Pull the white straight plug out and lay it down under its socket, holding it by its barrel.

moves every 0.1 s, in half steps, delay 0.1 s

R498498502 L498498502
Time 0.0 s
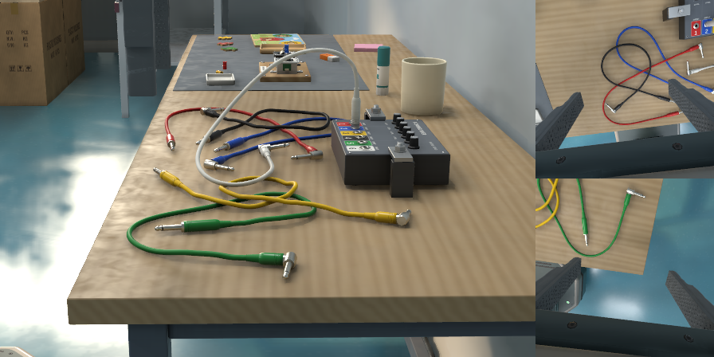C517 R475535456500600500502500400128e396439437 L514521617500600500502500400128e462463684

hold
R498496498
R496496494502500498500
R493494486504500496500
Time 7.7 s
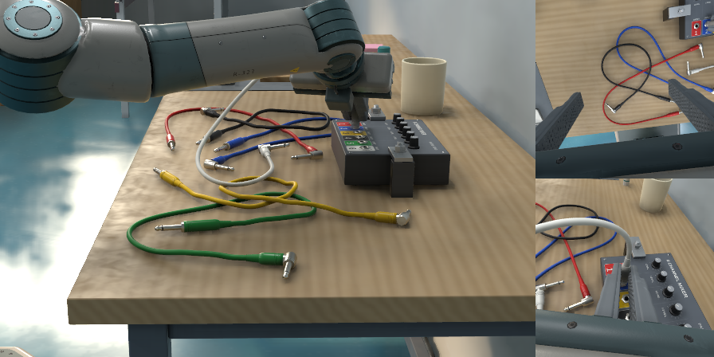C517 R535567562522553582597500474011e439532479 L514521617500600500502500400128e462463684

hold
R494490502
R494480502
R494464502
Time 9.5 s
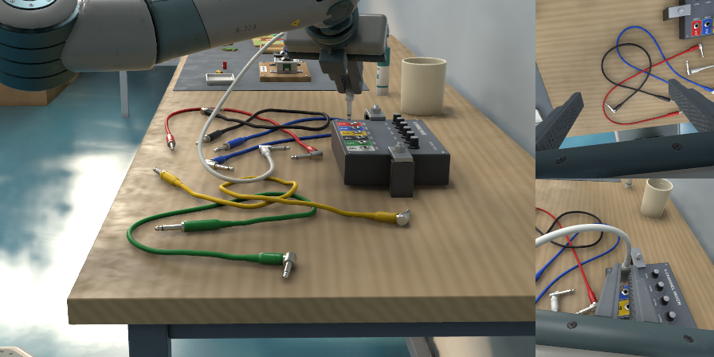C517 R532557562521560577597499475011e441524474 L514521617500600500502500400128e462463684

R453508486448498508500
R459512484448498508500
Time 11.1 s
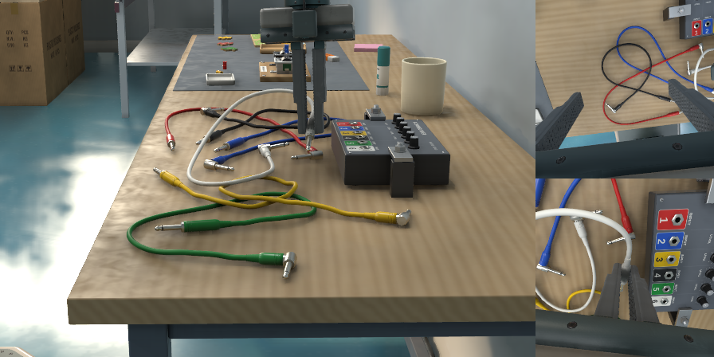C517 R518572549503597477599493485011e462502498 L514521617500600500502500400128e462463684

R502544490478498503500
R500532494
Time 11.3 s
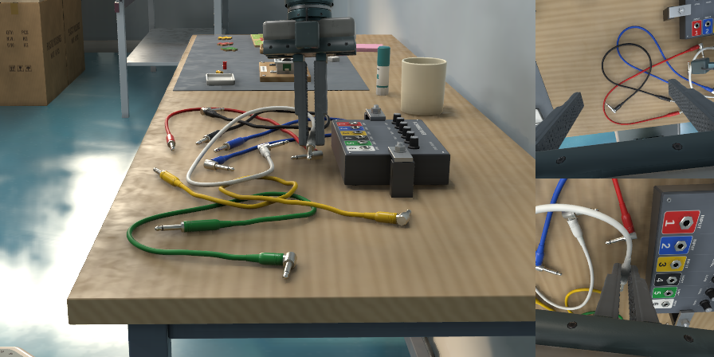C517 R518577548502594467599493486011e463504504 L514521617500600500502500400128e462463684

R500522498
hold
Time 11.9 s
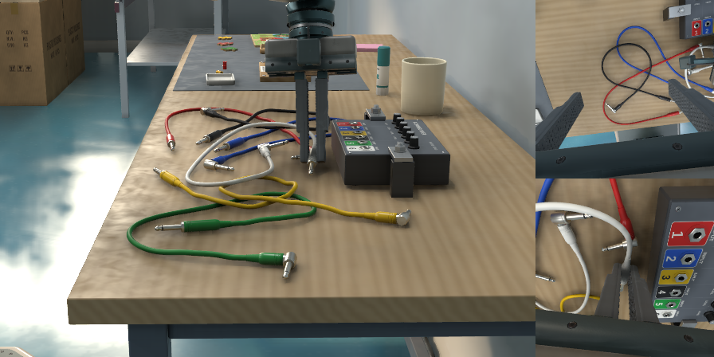C517 R519582547502593462599493487011e464506507 L514521617500600500502500400128e462463684

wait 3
R498498498
hold
hold
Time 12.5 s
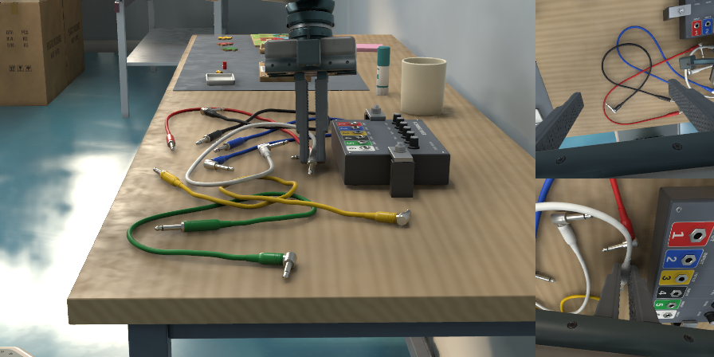C517 R519582547501593462599493487011e464506507 L514521617500600500502500400128e462463684

hold
R498498498500500498520
hold
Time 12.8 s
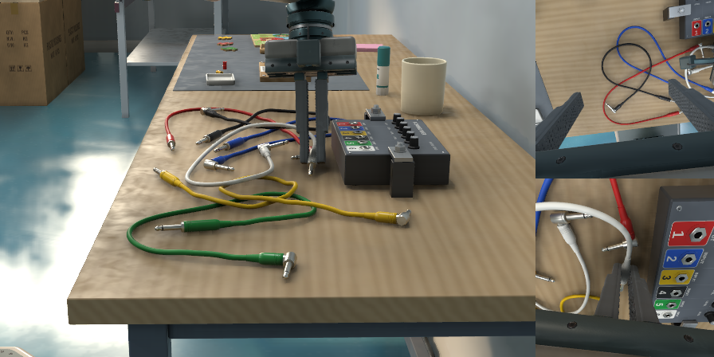C517 R519582547501593462599493487011e464506507 L514521617500600500502500400128e462463684

hold
hold
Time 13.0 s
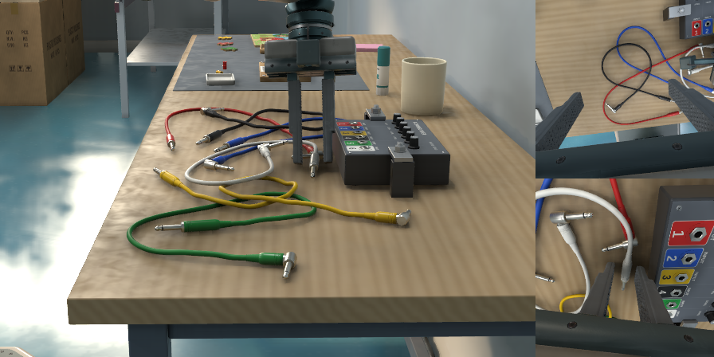C517 R519582547502593462599493487031e463506507 L514521617500600500502500400128e462463684

R498494498
R496482490
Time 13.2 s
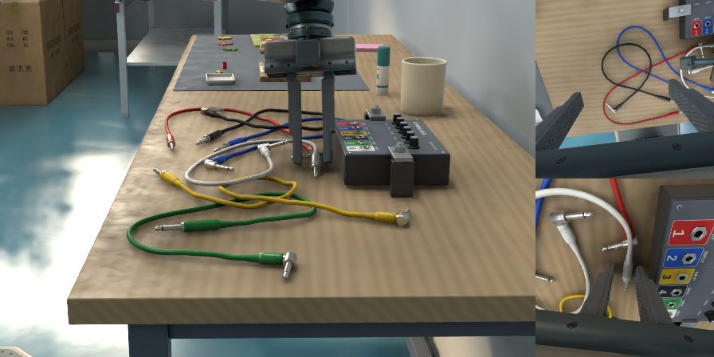C517 R519582547502593462599492487031e463506507 L514521617500600500502500400128e462463684

R493462476
R488436458
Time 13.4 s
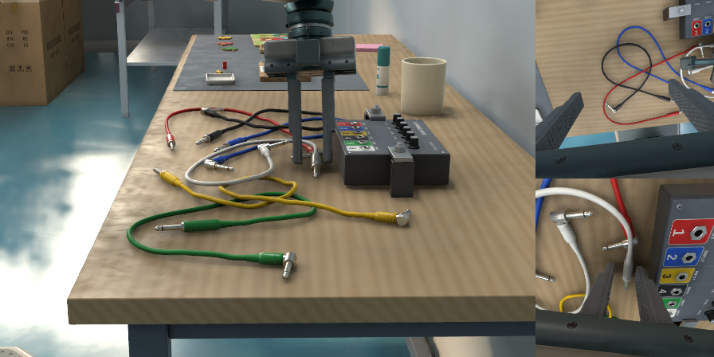C517 R519581546502593462599492487031e463506506 L514521617500600500502500400128e462463684

R485414443500500500524e495448442
R485400431e497422436
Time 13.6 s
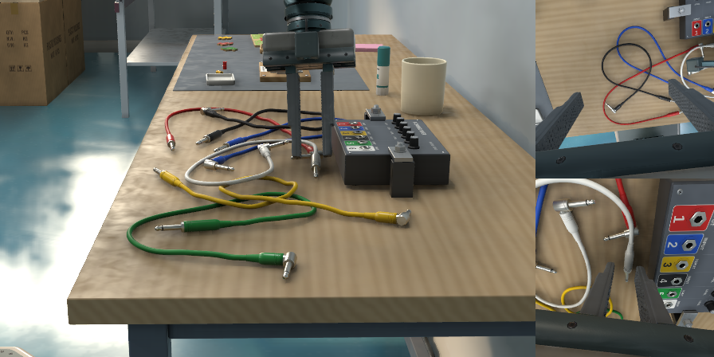C517 R518577544502593462599492487031e463504503 L514521617500600500502500400128e462463684

R483398431500500502540e495406436
R485410439500502502525e494420448
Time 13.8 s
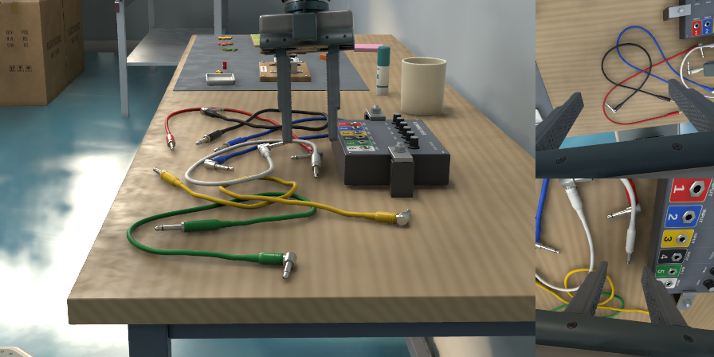C517 R517570538503593462599492487055e462498497 L514521617500600500502500400128e462463684

R486428453e492434460
R491456470e495458478
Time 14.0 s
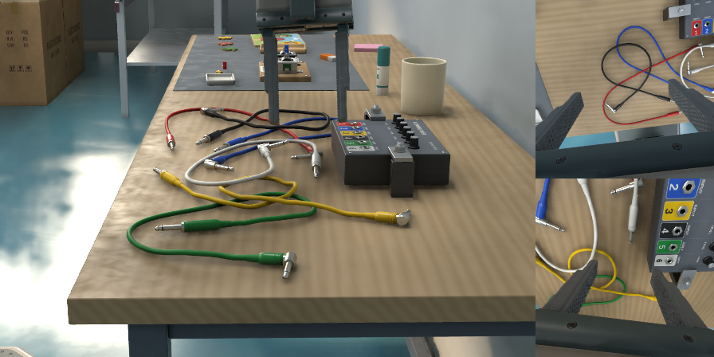C517 R516562533503593462599492487080e462491492 L514521617500600500502500400128e462463684

R495476484
hold
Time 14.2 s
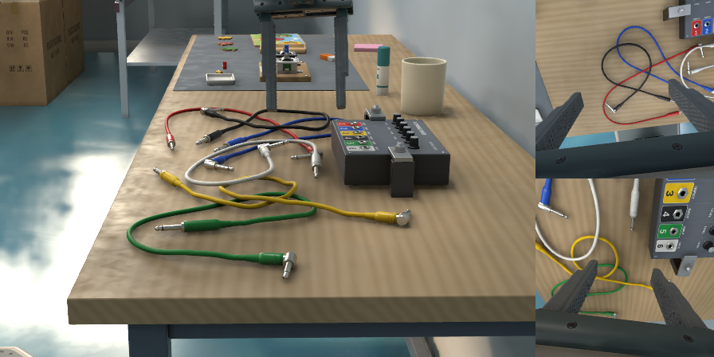C517 R515558530502593462599492487080e461486489 L514521617500600500502500400128e462463684

hold
hold
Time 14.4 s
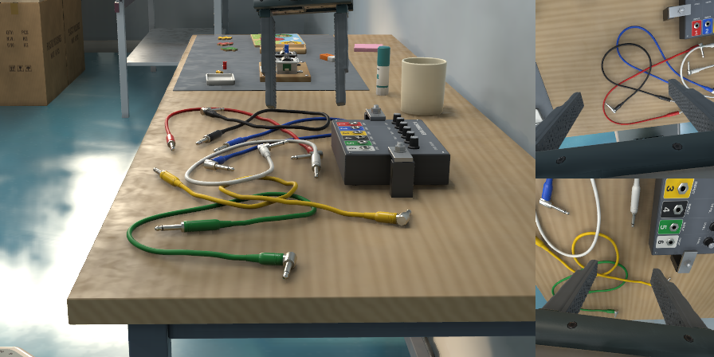C517 R515557529502593462599493487080e461485488 L514521617500600500502500400128e462463684

hold
hold
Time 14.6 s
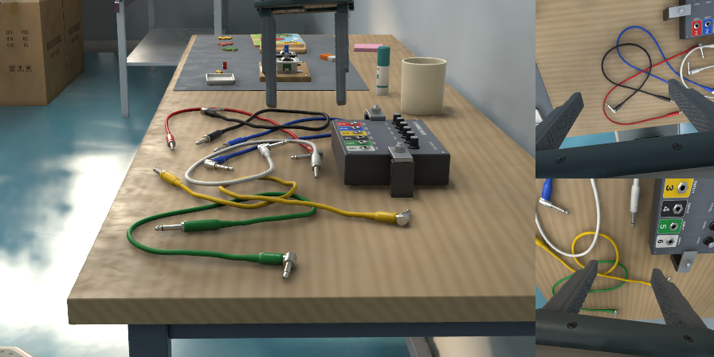C517 R515557529501593462599493486080e461485488 L514521617500600500502500400128e462463684

hold
hold
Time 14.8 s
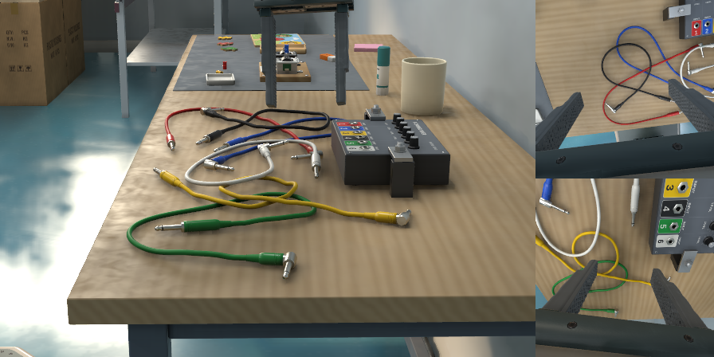C517 R515557529501593462599493486080e461485488 L514521617500600500502500400128e462463684

hold
hold
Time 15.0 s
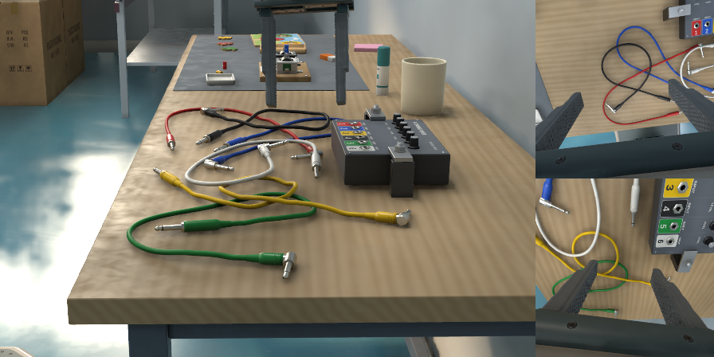C517 R515557529501593462599493486080e461485488 L514521617500600500502500400128e462463684

hold
hold
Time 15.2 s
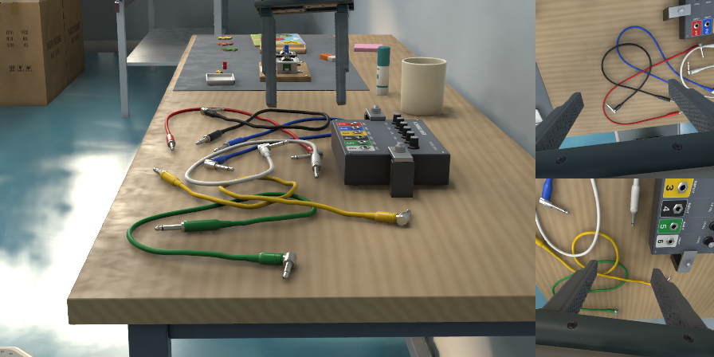C517 R515557529501593462599493486080e461485488 L514521617500600500502500400128e462463684

hold
hold
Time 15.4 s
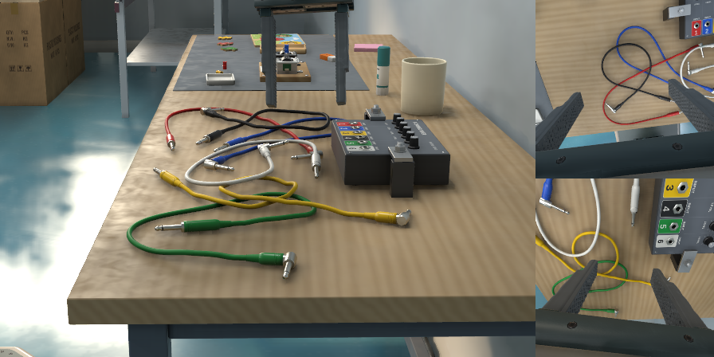C517 R515557529501593462599493486080e461485488 L514521617500600500502500400128e462463684

hold
hold
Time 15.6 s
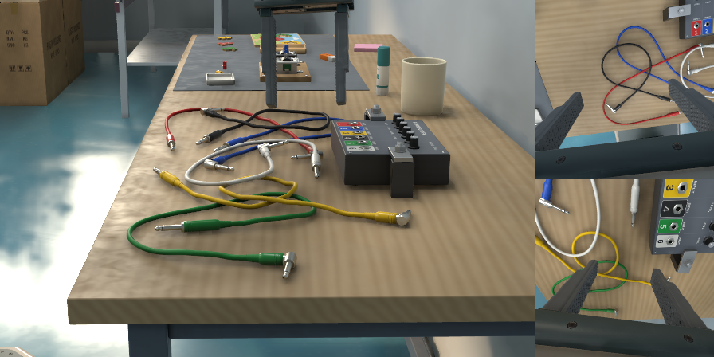C517 R515557529501593462599493486080e461485488 L514521617500600500502500400128e462463684

hold
hold
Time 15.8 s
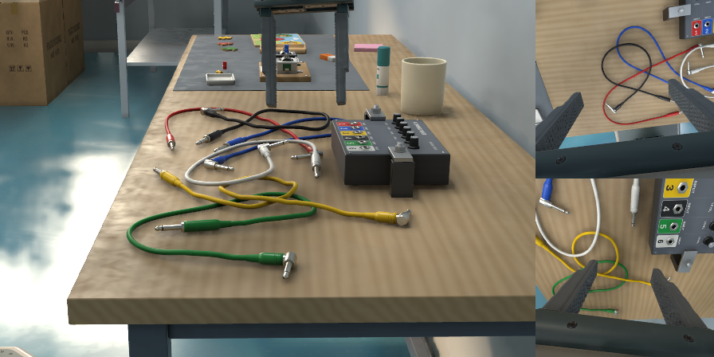C517 R515557529501593462599493486080e461485488 L514521617500600500502500400128e462463684

hold
hold
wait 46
done
